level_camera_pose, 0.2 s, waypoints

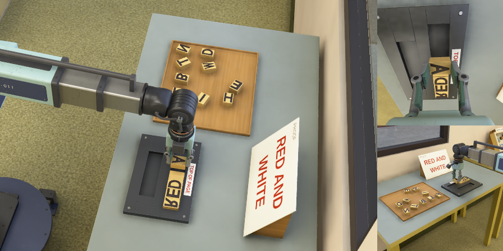R 54 1379 971, 0 100 0, 99 0 -14, 41. Camera 1439, 5 78 62, 100 -6 0
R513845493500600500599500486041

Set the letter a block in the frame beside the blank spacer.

R513847493500600500599500486026
